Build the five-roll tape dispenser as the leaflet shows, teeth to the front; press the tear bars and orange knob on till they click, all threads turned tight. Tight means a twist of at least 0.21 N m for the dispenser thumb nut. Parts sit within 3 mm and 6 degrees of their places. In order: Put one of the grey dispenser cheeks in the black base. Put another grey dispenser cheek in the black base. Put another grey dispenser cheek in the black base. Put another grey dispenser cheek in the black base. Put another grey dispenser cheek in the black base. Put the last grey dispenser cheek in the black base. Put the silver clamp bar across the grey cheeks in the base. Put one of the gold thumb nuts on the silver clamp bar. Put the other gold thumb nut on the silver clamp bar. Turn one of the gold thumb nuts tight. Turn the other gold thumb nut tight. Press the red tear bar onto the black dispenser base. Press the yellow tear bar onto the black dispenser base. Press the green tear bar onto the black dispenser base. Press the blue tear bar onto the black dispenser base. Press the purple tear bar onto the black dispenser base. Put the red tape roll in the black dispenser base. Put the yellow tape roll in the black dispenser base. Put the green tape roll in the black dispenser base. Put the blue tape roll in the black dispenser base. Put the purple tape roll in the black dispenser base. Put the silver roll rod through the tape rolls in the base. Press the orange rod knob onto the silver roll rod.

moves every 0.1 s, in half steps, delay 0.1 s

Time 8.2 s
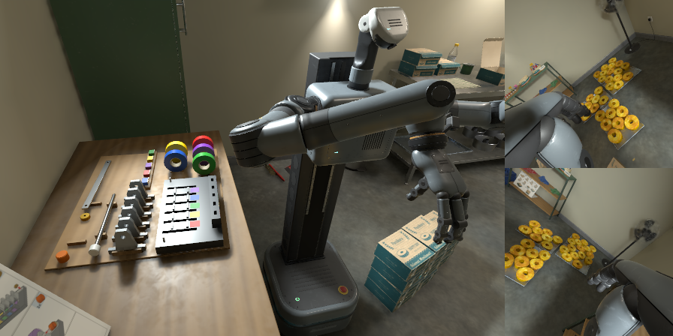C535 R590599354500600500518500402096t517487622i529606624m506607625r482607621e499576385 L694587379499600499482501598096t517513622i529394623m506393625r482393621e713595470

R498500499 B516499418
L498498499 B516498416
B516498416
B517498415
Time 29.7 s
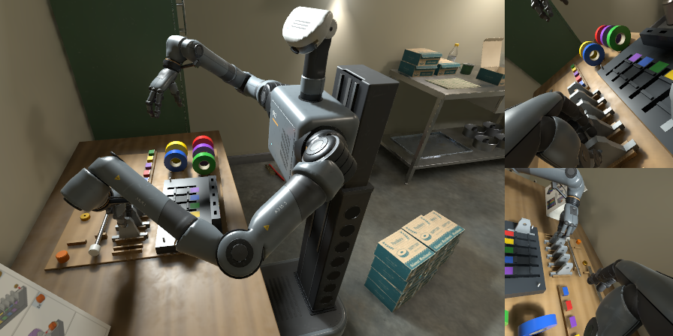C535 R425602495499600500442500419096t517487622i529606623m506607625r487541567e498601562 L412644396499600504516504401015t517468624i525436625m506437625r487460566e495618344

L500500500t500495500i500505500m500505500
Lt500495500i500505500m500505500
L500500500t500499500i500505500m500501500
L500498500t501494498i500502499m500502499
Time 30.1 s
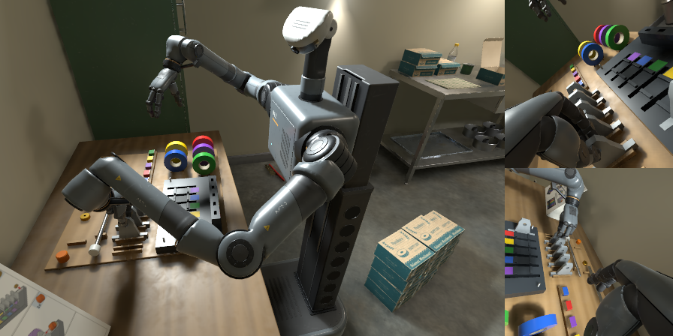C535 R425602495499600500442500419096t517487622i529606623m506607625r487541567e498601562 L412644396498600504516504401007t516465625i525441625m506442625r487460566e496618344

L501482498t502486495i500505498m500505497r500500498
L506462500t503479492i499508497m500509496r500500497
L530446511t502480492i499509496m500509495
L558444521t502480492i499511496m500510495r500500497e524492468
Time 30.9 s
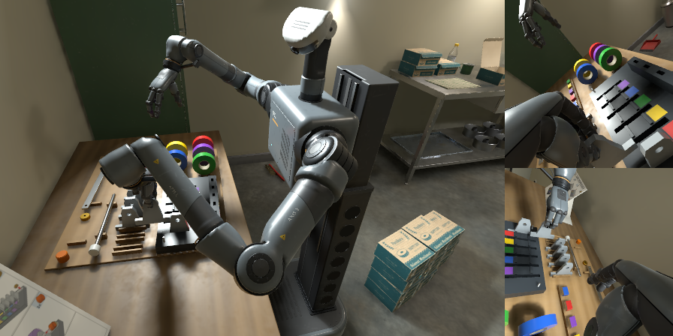C535 R425602495499600500442500419096t517487622i529606623m506607625r487541567e498601562 L434632404496600503517504402004t517463623i525442625m506442624r487460561e504619335

L577508528
L541518515500500500500r500499498
L515516505
L504506501
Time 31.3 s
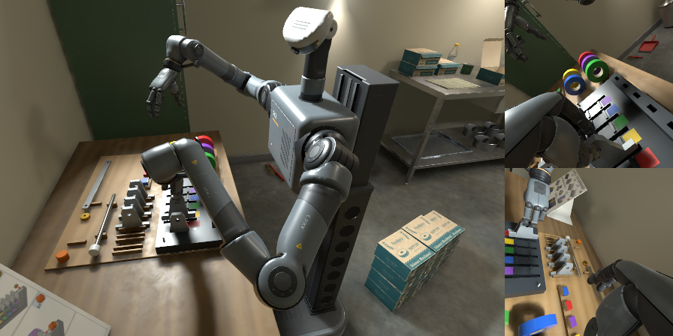C535 R425602495499600500442500419096t517487622i529606623m506607625r487541567e497601562 L449635409495600503517504402004t517463623i525442625m506442624r487459558e514622331

Lr500499499
L500500500
hold
L501502498504506501500
L501506498505510504500
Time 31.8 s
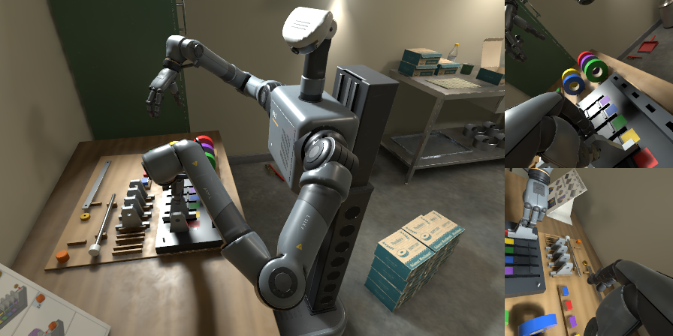C535 R425602495499600500442500419096t517487622i529606623m506607625r487541567e498601562 L449635409495600503517504402004t517463623i525442625m506442624r487458557e515623330

L501510498
L501510498
L503508499500502500500
L504508501501502498500
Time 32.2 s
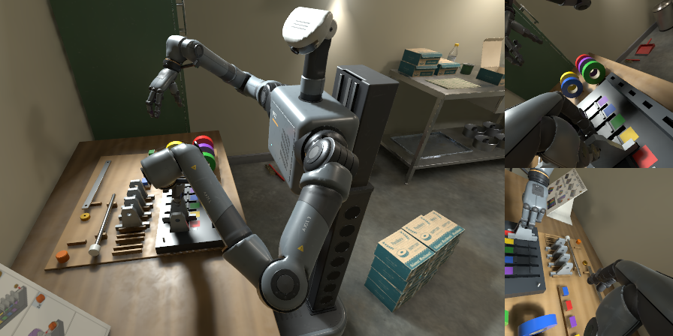C535 R425602495499600500442500419096t517487622i529606623m506607625r487541567e498601562 L449637409493600506513506401004t517463623i525442625m506442624r487458557e516624331

L500508500499500496500
L496510499500500494500
L496510501502500494500
L496510501501500496500
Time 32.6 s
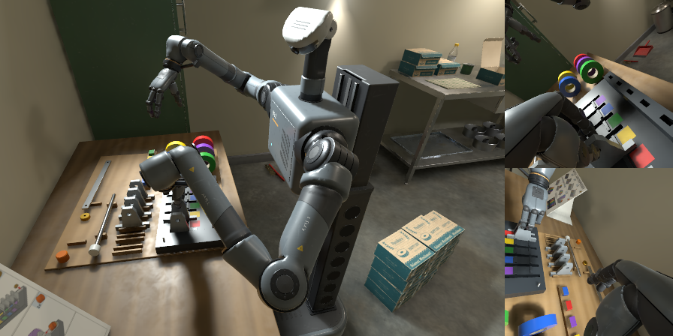C535 R425602495499600500442500419096t517487622i529606623m506607625r487541567e498601562 L449639408496600506512506401004t517463623i525442625m506442624r487458557e516625331

L496510499
L498510499501500498500
L498510499
L500508500501500498500
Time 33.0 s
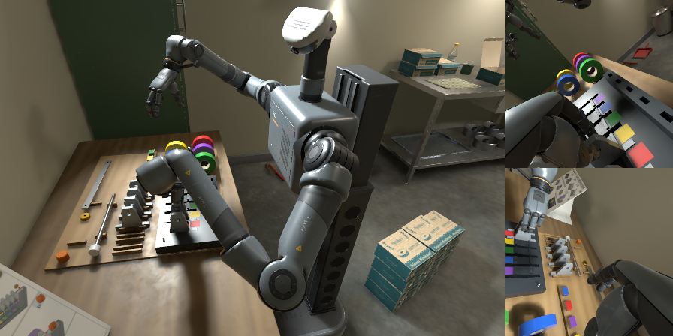C535 R425602495499600500442500419096t517487622i529606623m506607625r487541567e497601562 L448641408499600507512507401004t517463623i525442625m506442624r487458557e516625332

hold
L500502500
hold
Lt502483494i499510497m500509497r500499499
Lt501492498i500504499m500504499
L500500500t500501500i500499500m500499500r500501500
L500498500r500501501
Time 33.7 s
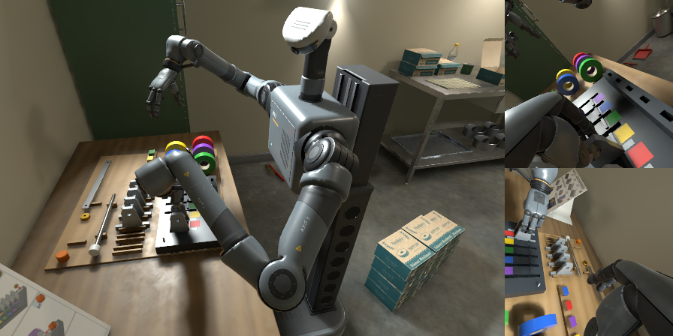C535 R425602495499600500442500419096t517487622i529606623m506607625r487541567e497601562 L448642409499600507512507401006t516464624i525441625m506442625r486457556e516626332

L500496500t500501500i500498500m500498500
L498486499t500502500i500498500m500498500
L496472499t500503500i500496500m500496500
L467470499t500510500i501492500m500491500r500501504
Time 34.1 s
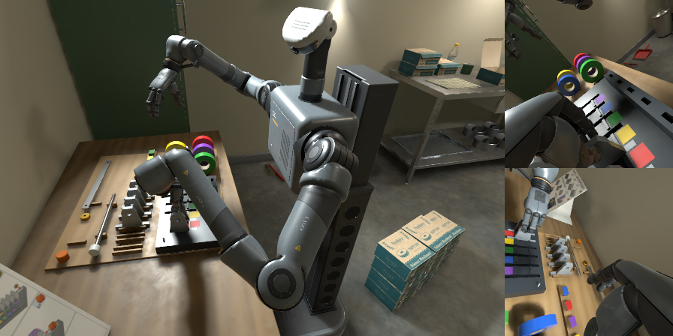C535 R425602495499600500442500419096t517487622i529606623m506607625r487541567e497601562 L447640408500600507512507401010t516466624i525439625m506439625r487458557e515625332

L429480498497498501500r500501505
L401490496496496501500r500501505
L391496497r500501505
L391496497497496501500r500500504
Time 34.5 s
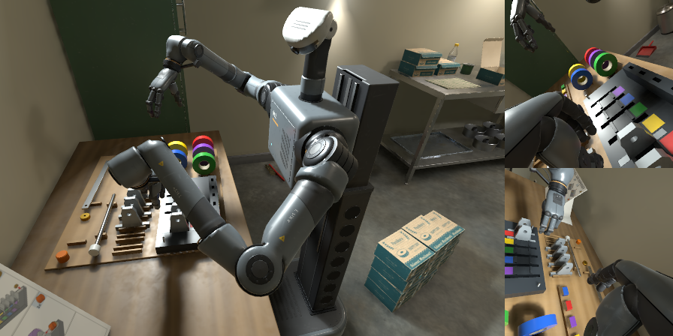C535 R425602495499600500442500419096t517487622i529606623m506607625r487541567e497601562 L431636408500600505514505401027t516475624i525431625m506431625r487459563e505621336

L397498497497496501500r500500503
L424506498497496501500
L458518498r500500501
L484518498
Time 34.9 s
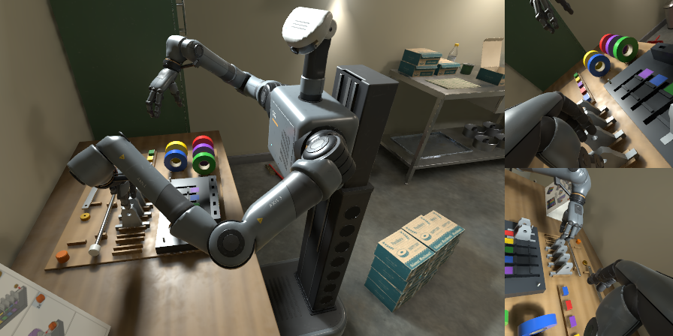C535 R425602495499600500442500419096t517487622i529606623m506607625r487541567e498601562 L412636407500600504516504401028t516475624i526431625m506431625r487460566e491615347

hold
hold
L500500500
Lt500498500i500503500m500502500
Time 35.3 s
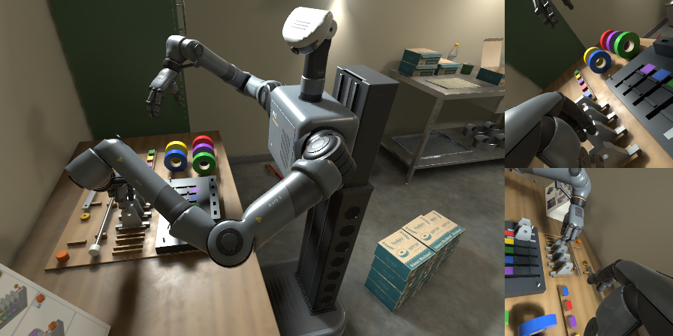C535 R425602495499600500442500419096t517487622i529606623m506607625r487541567e498601562 L411638407499600504516504401028t516475624i526431625m506431625r487460567e491615348

L500508500t500494500i499507500m500506500
L500520500
L500528500t500494500i499507500m500506500
L500530500t500495500i499507500m500506500
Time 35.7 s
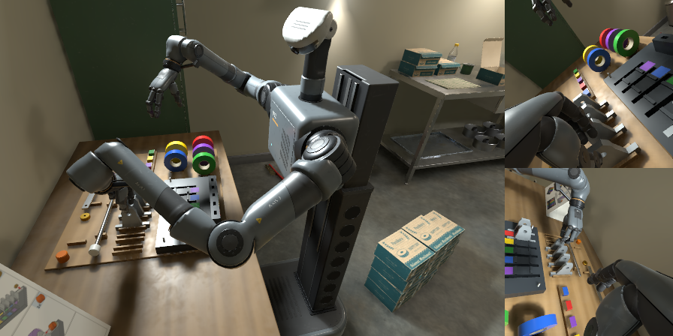C535 R425602495499600500442500419096t517487622i529606623m506607625r487541567e497601562 L411641407499600504517504401017t516470624i525437625m506436625r487460567e491616348

L500522500t500495500i499507500m500506500
Lt500495499i499508499m500506499
Lt500499499i500503499m500506499
Lm500504500
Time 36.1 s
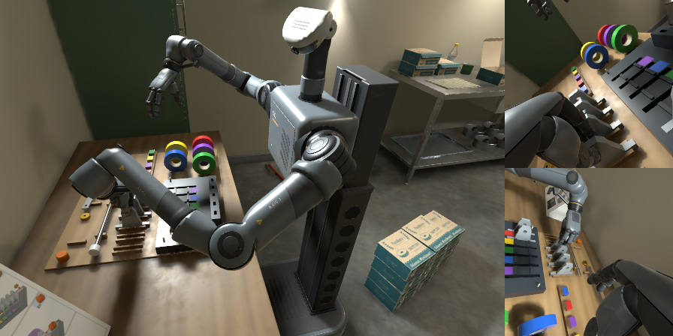C535 R425602495499600500442500419096t517487622i529606623m506607625r487541567e497601562 L411644407499600504517504401007t516467624i524444626m506443625r487460567e492618348

Lt501491498i500505498m500502499
L500498500t502483495i499509497m500504497r500500497
L500486500t503477492i499512496m500507495
L502466501m500509495r500500497
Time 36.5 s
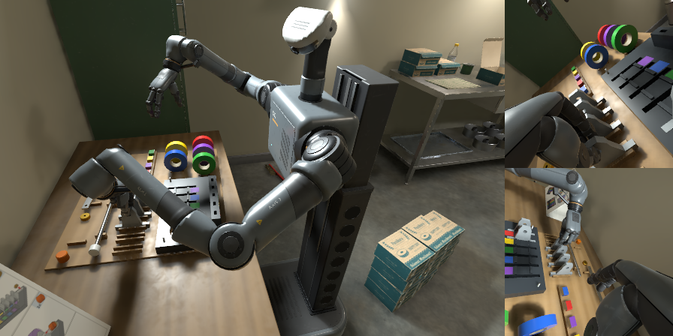C535 R425602495499600500442500419096t517487622i529606623m506607625r487541567e497601562 L411644407499600504517504401005t516466623i524444625m506444625r487460565e492618348

L523450508499502502500t503480493r500500497
L551442517m500508496r500500497
L582456526501500503500r500500497
L607478534501500504500
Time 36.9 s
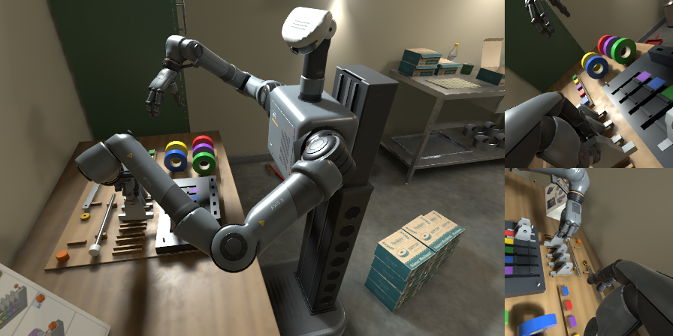C535 R425602495499600500442500419096t517487622i529606623m506607625r487541567e498601562 L418634410498600503516504401005t516465623i524445625m506444624r487460561e493616346

L618492538501502504500i499512495r500499497
L616496538501502503500
L587506529502502501500
L551518518r500499498
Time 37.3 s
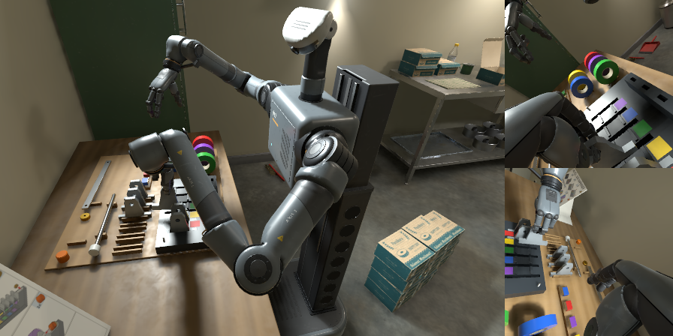C535 R425602495499600500442500419096t517487622i529606623m506607625r487541567e497601562 L442632417494600504515504401005t516465623i524445625m506444624r487459558e504622337

L523518508
hold
L502502501
hold
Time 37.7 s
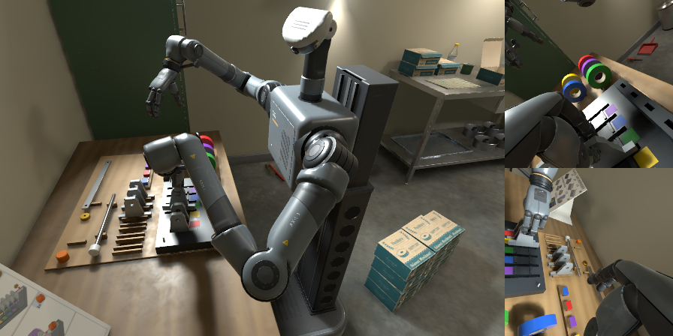C535 R425602495499600500442500419096t517487622i529606623m506607625r487541567e497601562 L447635419495600504514505401005t516465623i524445625m506444624r486458557e508624336

hold
L497502501501498498500
L497506503499494497500
L499508504497494497500
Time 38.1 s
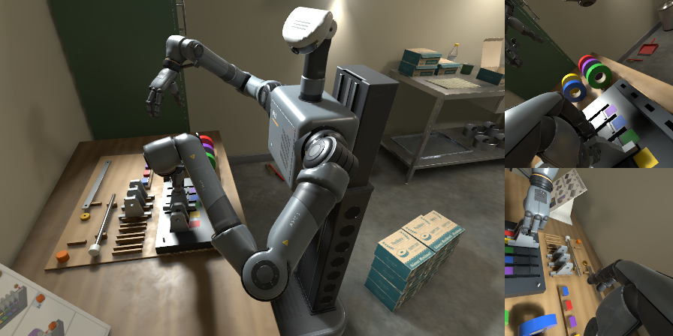C535 R425602495499600500442500419096t517487622i529606623m506607625r487541567e497601562 L447635419496600504516505401005t516465623i524445625m506444624r486458556e508625336

L501510503
L503510499
L504508499
L502508501501500496500
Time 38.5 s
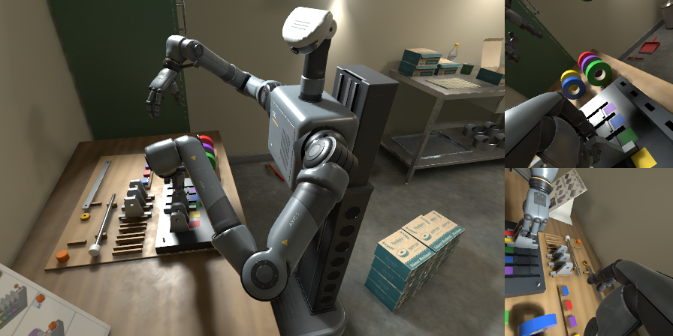C535 R425602495499600500442500419096t517487622i529606623m506607625r487541567e498601562 L447637420497600503518503402005t516465623i524445625m506444624r486458556e508625336

L498508499502500494500
L494510498500500494500
L494510498500500494500
L497510501
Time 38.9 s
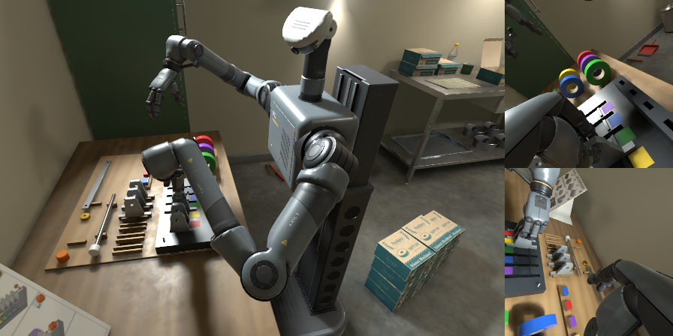C535 R425602495499600500442500419096t517487622i529606623m506607625r487541567e497601562 L446640419501600503518503402005t516465623i524445625m506444624r486458556e508626337

L497510501501500498500
L498512499
L498508499501500498500
L500504500
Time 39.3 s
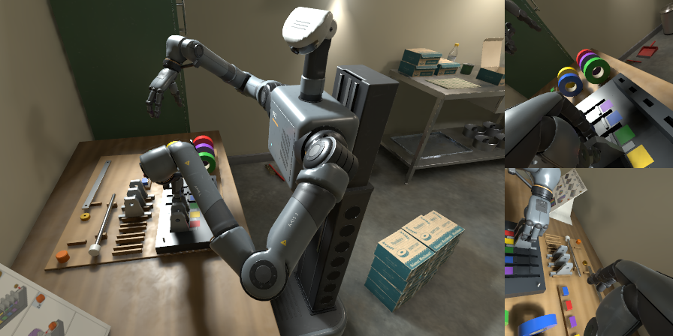C535 R425602495499600500442500419096t517487622i529606623m506607625r487541567e498601562 L446642419502600504518503402004t516465623i524445625m506444624r486458556e508626337

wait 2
Lt502489497i499507498m500504498
L500500500t500499500i500501500m500501500
L500498500t500501500i500499500m500499500
L498494499t500501500i500499500m500498500
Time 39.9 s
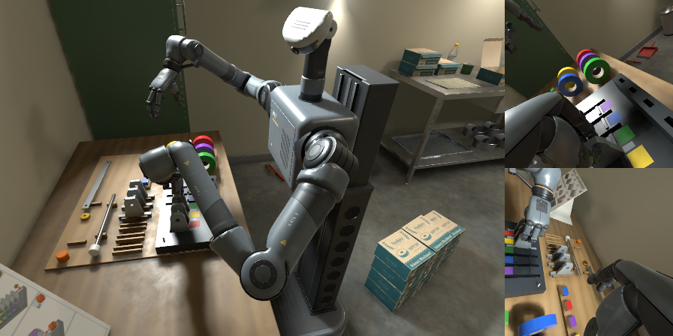C535 R425602495499600500442500419096t517487622i529606623m506607625r487541567e497601562 L446642420503600504518503402007t516467624i524444626m506443625r486458556e508626337

L498482499t500501499i500498499m500498499
L490470498t500502500i500497500m500497500
L456472499499500502500t501508500i501489499m500492500r500501503
L420482497t501509500i501488499m500490500r500502506
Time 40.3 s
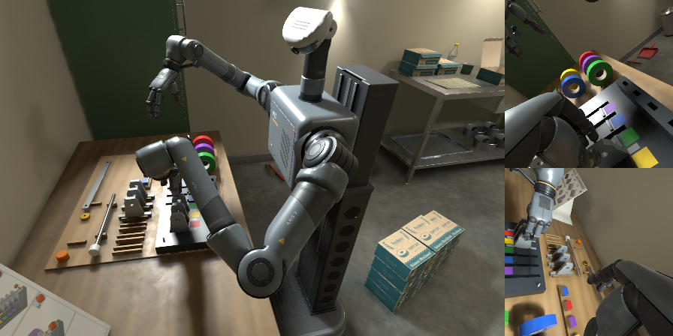C535 R425602495499600500442500419096t517487622i529606623m506607625r487541567e497601562 L444637419503600504518504402012t516469623i525441625m506440624r487458557e506625338

L397492497499502502500t501505500i501491499m500492500r500502508
L389496496501502504500
L391496497500502506500r500500504
L403498497
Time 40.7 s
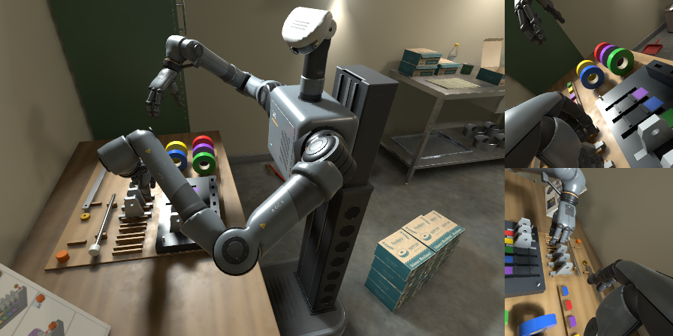C535 R425602495499600500442500419096t517487622i529606623m506607625r487541567e498601562 L421635419501600504517504401028t517475624i526430624m506431624r487460565e494619346

L435510498i500501500
L467520499r500500501
L488516498
hold
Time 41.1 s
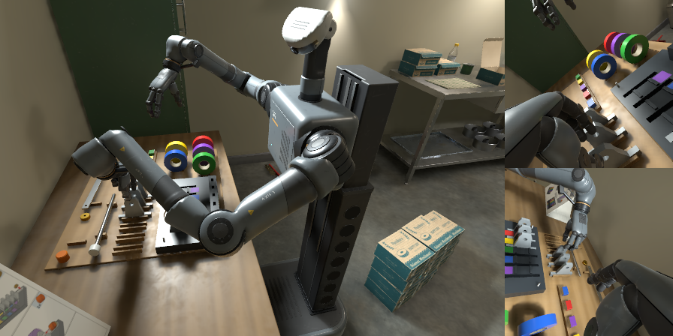C535 R425602495499600500442500419096t517487622i529606623m506607625r487541567e498601562 L409638418500600504516504401028t517475624i526431624m506431624r487460566e486615354

hold
L500500500499500502500
L500502500t500497500i500501500m500502500
L502512501t500495500i500503500m500504500
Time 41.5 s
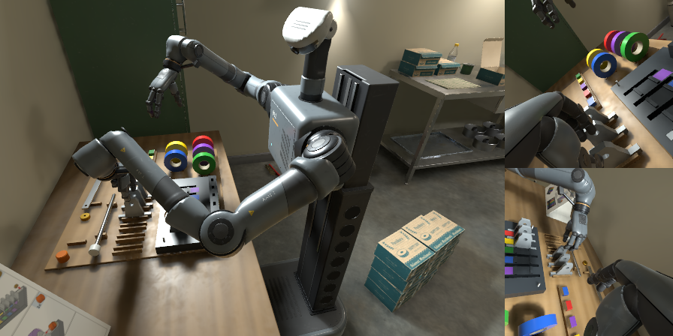C535 R425602495499600500442500419096t517487622i529606623m506607625r487541567e498601562 L409638418499600504516504401028t517475624i526431624m506431624r487460567e487615354

L502522501t500495500m500504500
L500528500t500495500i500503500m500504500
L500528500499500502500t500496500i500503500m500504500
L500516500t500496500i500503500m500504500
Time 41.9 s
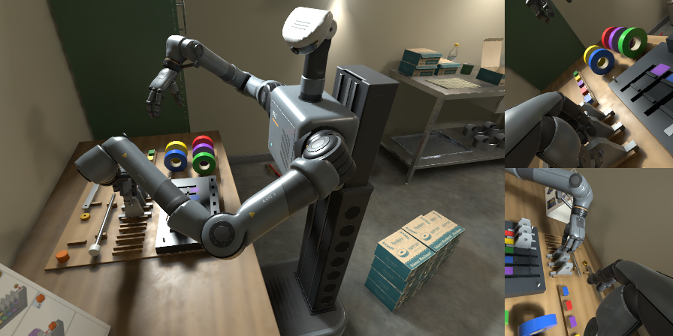C535 R425602495499600500442500419096t517487622i529606623m506607625r487541567e497601562 L409643418499600503516504401018t517469624i525435624m506436624r487460567e487617354

Lt500496500i500503500m500504500
L500500500t500496500i500503500m500504500
Lt500496500i500503500m500505500
Li500503500m500505500
